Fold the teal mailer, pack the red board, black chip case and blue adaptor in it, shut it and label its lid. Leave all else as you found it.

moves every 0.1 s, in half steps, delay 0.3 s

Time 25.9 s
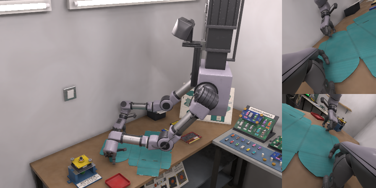C524 R469780687502599487451490414032t514513610i524577609m505543574r489540566l473538560e551712694 L462780621506599512528510404033t513487610i524423610m505456575r489460567l473463559e541720586

R497472471t504507496 L503470529t505493497
R497472467494500503500 L505472532506500501500
R496474460488500505500t504507496 L506474540512500502500t504493497
R498482456486500504500 L509482543514498503500t503493497
R499490454486500504500 L511490544514498503500
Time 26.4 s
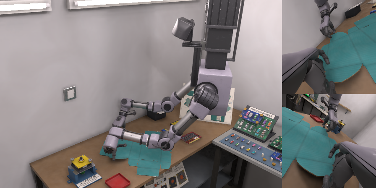C524 R469773685502599488451491413032t514513609i524577609m505543574r489540566l473538560e553714692 L462773623505599511528509404032t514487610i524423610m505456575r489460567l473463559e542720587

R499498459487502507500t499500500 L510498541514500503500
R498500461487502507500t498498501 L507500538514500503500t499501501
R499504463488500505500t498497501 L507504533512500502500t498502502
R499508468487500507500t497496502 L506508531513500505500t498503502
R499516472483500511500t497496502 L506516528521500507500t498504502
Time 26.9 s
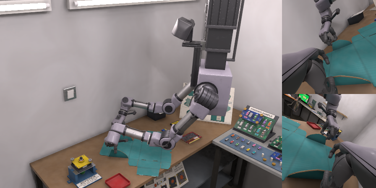C524 R468767676498598479452481415024t519521606i524577609m505543574r489540566l473538560e555716688 L463767632503598520527519406024t518479606i524423610m505456575r489460567l473463559e545721591

R499524477475500514500t497496501 L504524522528500508500t497505502
R498526483471500516500t499497501 L503528515532500508500
R498524490473500517500 L502524510531500510500t498503501
R501524494477500513500t500498501 L502524505525498509500t499502501
R503522499485500508500 L502522501518498505500
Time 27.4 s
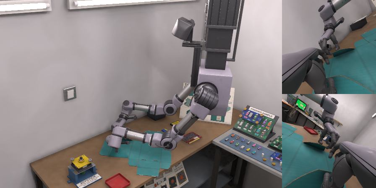C524 R467769666490593464454464419028t515517608i524577609m505543574r489540566l473538560e557717688 L464769641498593537526537411028t516482608i524423610m505456575r489460567l473463559e547722591

R502518501491500504500 L501518498510500503500
R502514501494502503500 L501516498505500503500t500502501
R502510501 Lt500502501
R504510500
Lt499502500
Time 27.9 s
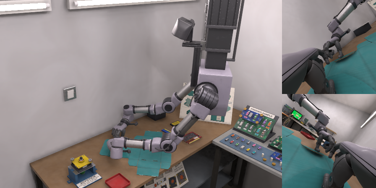C524 R466774664481584449458446427029t515516608i524577609m505543574r489540566l473538560e554715693 L464774643493584554524554419030t515484608i524423610m505456575r489460567l473463559e545723585

hold
hold
hold
Rt498498500
Lt499503500
Rt497498499 Lt499503499
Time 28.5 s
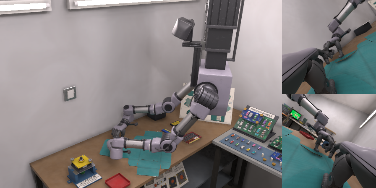C524 R466775665480583449458445428029t517516609i524577609m505543574r489540566l473538560e555715693 L463775643492583555524555420029t516484609i524423610m505456575r489460567l473463559e545723585

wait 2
R505506498 L504508500t498503500
R505494498499498502500t497498500 L504496500503500499500
R504480497503498499500 L504480500499502497500
R502460501507498495500t498498500 L501460498490502497500
R501448507514498491500 L497446494482500495500
R500438518520500488500 L496438482479500493500
R499436522523500487500t501500500 L497438476475500491500t501500499
R499440515524500488500t502501500 L495440484472500492500t501498500
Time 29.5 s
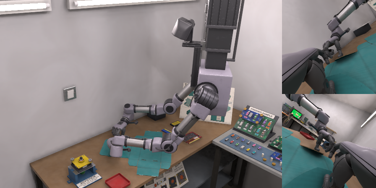C524 R466772665481585450457447426030t513515608i524577609m505543574r489540566l473538560e557718692 L464772643494585553524553418032t514486609i524423610m505456575r489460567l473463559e547724586

R498450508523500487500 L496450495474500493500t501498500
R499472502514500491500t502501500 L498470499
R500490500t501501500 L500490500495500497500
hold
hold
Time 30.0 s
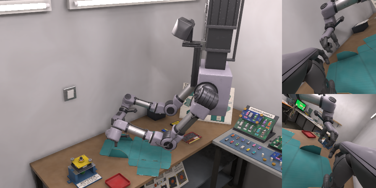C524 R467755670492595470452470417030t514515608i524577609m505543574r489540566l473538560e557718686 L463755638500595531527530408030t515485609i524423610m505456575r489460567l473463559e547722592

hold
Rt500499503i500503505 L500500500
Rt500492511i501512513
Rt500481515i502521515
Rt500475511i502520510
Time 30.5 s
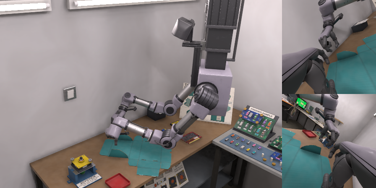C524 R467754670494596472452472417029t515516608i524577609m505543574r489540566l473538560e556717686 L463754638501596529527527408030t515484609i524423610m505456575r489460567l473463559e546721593

Ri501514502
hold
Rt500496499
hold
R495500504502500501500t500505501i500499500 L498504504497502501500t500502502i500498502
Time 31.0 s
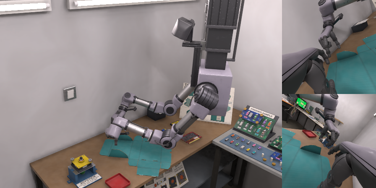C524 R467754670494596472452472417066t515491624i526602625m505543574r489540566l473538560e556717686 L463754638501596529527527408030t515484609i524423610m505456575r489460567l473463559e546722593

R480496525513506509500t500510501i500495501 L489520517486504501500t500505506i500494506
R461492547523510517500t500512501i499492501 L479534534475506500500t500508510i500491510
R451490558528512519500t500511500i499491500 L474542545470508502500t500508510i500492510
R451492558530512520500t500511500i499490500 L474544545470508502500t500505507
R453494554529512522500t500511500i499490500 L474548545477506501500
R453494554529514522500t500511500i499490500 L474550545483504502500
